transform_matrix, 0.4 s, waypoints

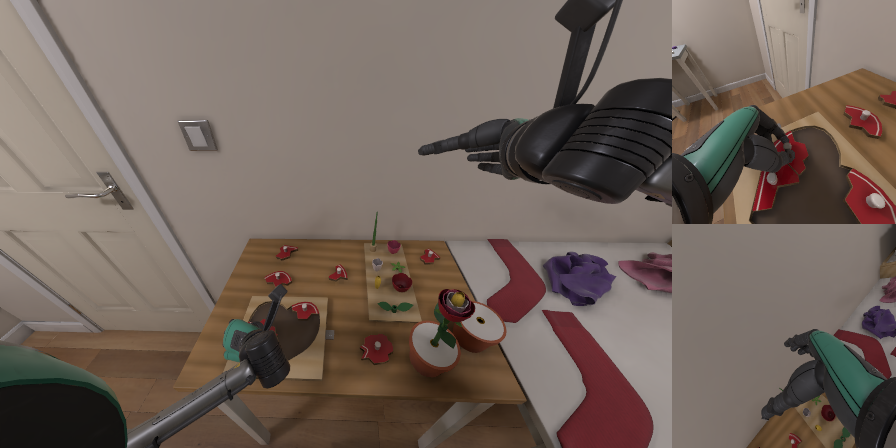R 517 -64 456, 63 67 -39, 71 -70 -6, 96, tips 15 -12 123, 21 106 124, 4 106 125, -13 107 122, -28 104 102. L 335 294 36, 50 8 -86, 8 -100 -4, 2, tips 16 -35 125, 15 -62 126, 6 -44 67, -10 -41 59, -21 -40 54. Camera 112 23 581, 76 21 -61, 26 -97 -2
right matrix: 0.315 0.713 0.627 0.517 0.238 -0.699 0.675 -0.064 0.919 -0.064 -0.389 0.456; gripper: 0.096; thumb: 0.015 -0.012 0.123; index: 0.021 0.106 0.124; middle: 0.004 0.106 0.125; ring: -0.013 0.107 0.122; little: -0.028 0.104 0.102
left matrix: 0.860 0.083 0.503 0.335 0.049 -0.996 0.080 0.294 0.508 -0.044 -0.860 0.036; gripper: 0.002; thumb: 0.016 -0.035 0.125; index: 0.015 -0.062 0.126; middle: 0.006 -0.044 0.067; ring: -0.010 -0.041 0.059; little: -0.021 -0.040 0.054

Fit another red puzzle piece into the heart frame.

left matrix: 0.860 0.083 0.503 0.335 0.049 -0.996 0.080 0.294 0.508 -0.044 -0.860 0.035; gripper: 0.010; thumb: 0.015 -0.028 0.125; index: 0.015 -0.067 0.126; middle: 0.006 -0.044 0.068; little: -0.021 -0.040 0.055
